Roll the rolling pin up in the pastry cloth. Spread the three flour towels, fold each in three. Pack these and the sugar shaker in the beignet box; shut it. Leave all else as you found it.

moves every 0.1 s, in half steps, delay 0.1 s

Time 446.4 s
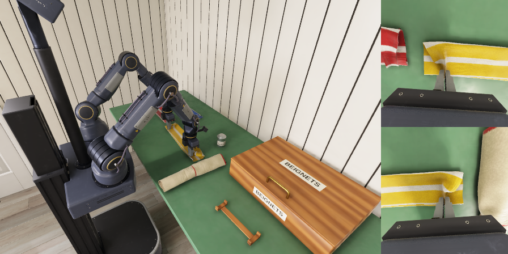C534 R497699475500600500548500412003e471578435 L460699544500600500547500412003e416578524

R498506494500500500506 L494506502500500500506
R501500492502500499513 L494502505500500500513
R504498492 L495498506
R503498490500500500516 L495498506500500500521
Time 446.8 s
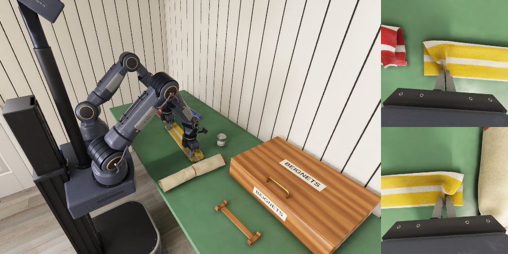C534 R497700474500600500548500412007e472578435 L459700545500600500547500412007e416578524

R503498490 L494498509
R501500492500500500510 L495498506500500500508
R501500492 L495498506
R503498490500500500508 L495498506500500500507
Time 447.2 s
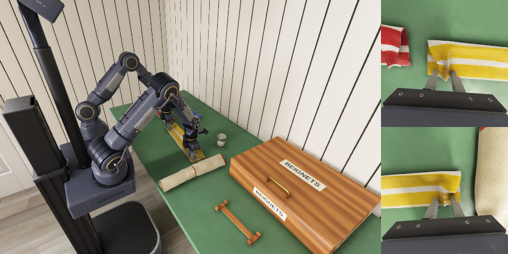C534 R498700472500600500548500412031e472578434 L458700546500600500547500412032e415578526

R503498490 L495498506
R503500490500500500508 L495500506502500499508
R504500492 L493500507
R503498493 L495498506500500500500
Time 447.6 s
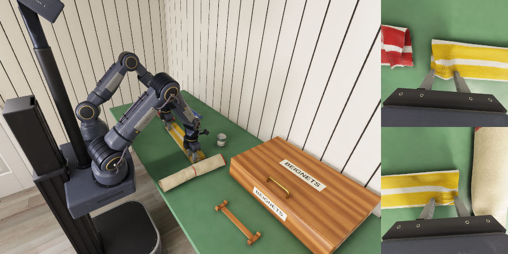C534 R499700471500600500548500412047e473578433 L457700548500600500547500412047e415578526

R501498494 L495498504
R499496496 L498496501
R499482498 L499482498
R497468500 L499468498
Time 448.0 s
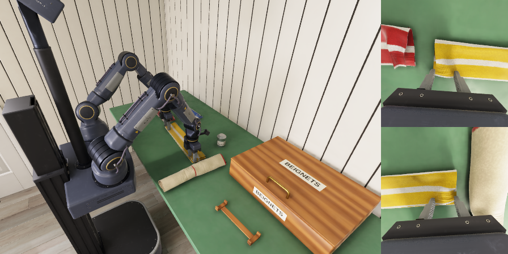C534 R500699470500600500548500412047e472577431 L457698549500600500547500412047e414578527

R497460500 L499460498
R500458500 L499458498
R500460500 L499458498
R499460498 L499460498
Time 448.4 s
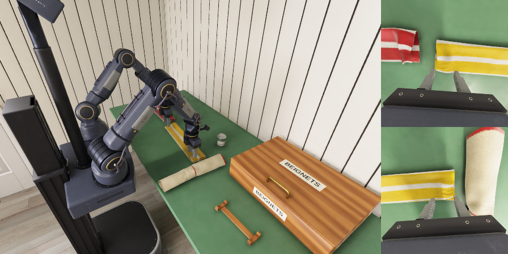C534 R500691470500600500548500412047e470573429 L457691549500600500547500412047e411574525

R497460500 L497460500
R497460500 L497460500
R499460498 L500460500
R499462498e494488482 L499464498
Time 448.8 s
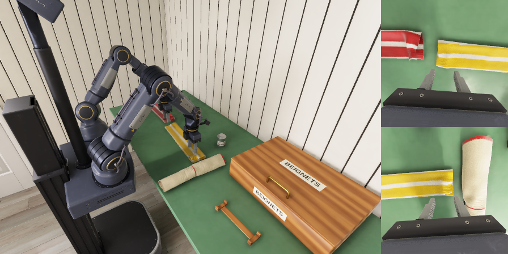C534 R499682470500600500548500412047e466568424 L457681549500600500547500412047e405569523

R500476500e498494487 L499476498
R499492498
hold
hold
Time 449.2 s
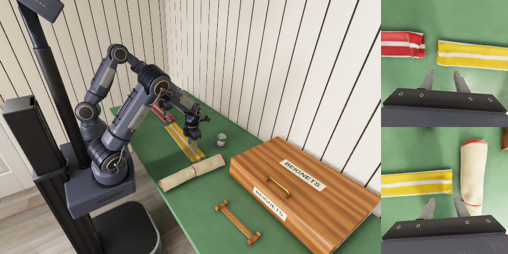C534 R500679470500600500548500412047e466567422 L457679549500600500547500412047e404568523

R494496495498488494500 L494496505500498500503
R490492493497474490500 L488496511500498500505
R487490492497468490500 L485494513
R489490491496466488497 L484494512500500500503
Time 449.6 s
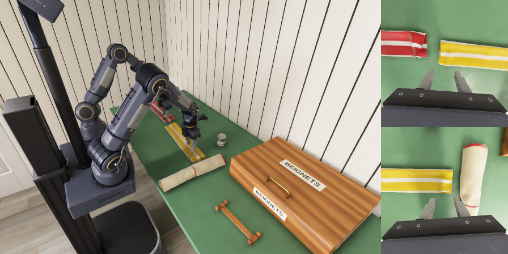C534 R498678469506600499561496421047e463565421 L455678551500600500548500412052e403567523

R489490491496468488500 L485494511500498500500
R489490491496468488500 L487494512
R490490493497468490500 L487494512
R489490491497468490500 L487494512500498500504
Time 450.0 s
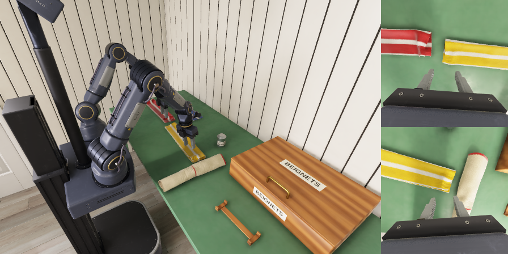C534 R496676467514599499576489436044e460563420 L453677553500600500549500413054e401567524

R489492491496468488500 L487496512
R489490491496468488500 L487494512
R488490494497468490497 L487494512
R490490493499468488500 L487494512500498500505
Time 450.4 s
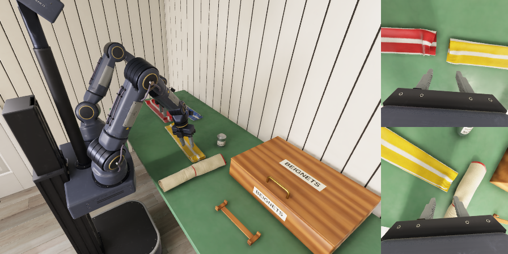C534 R494674466522598501588481456044e457560417 L450676556500600500550500413058e399566525

R489490491498468487500 L487494512
R487490492496468488497 L487494512
R488490494496468488500 L485494511
R488490494497468490500 L487494512502498499504
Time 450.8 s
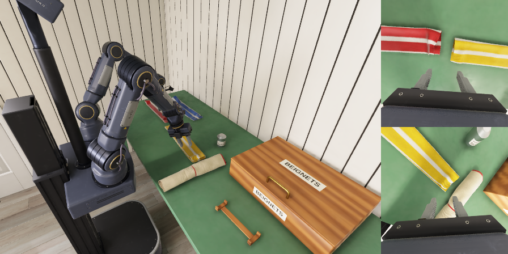C534 R491672464531595506594470482040e452557414 L447675559500600500550500414063e397566527

R487490492497468490500 L487494512
R488490494496468488500 L488494511500498500500
R488490494496468488497 L485494511
R488490494496468488500 L487494512500498500504
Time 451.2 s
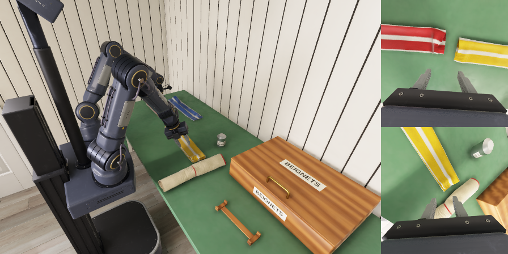C534 R489670463536593511593463503037e450556411 L445674562500600500552500414067e395565527

R487490492497468490500 L487496512
R487490492497466490500 L487496512
R488490494499468488500 L485494511
R486490495498468487500 L487492512500498500505
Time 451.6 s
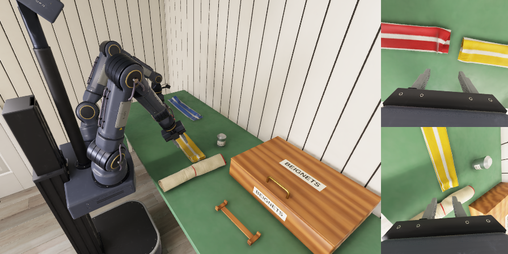C534 R487668462540590519586456526037e446554406 L442673565500600500552500415071e393565528

R485490493496468488500 L487494512
R486490495497470490500 L488494511
R492494496498482494500 L492496506
hold
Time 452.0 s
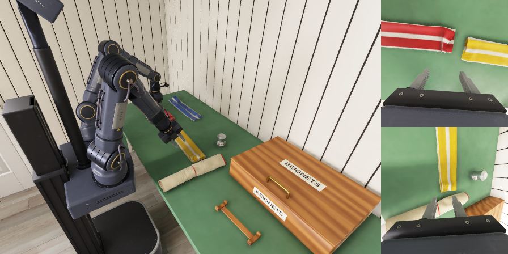C534 R484666461542587526574450545037e444553402 L439672567500600500553500415076e392565529

hold
hold
R499494498 L499494498e506496495
R499482498e503484500 L499482498e506482495
R499466498e503468500 L499464498e503468498
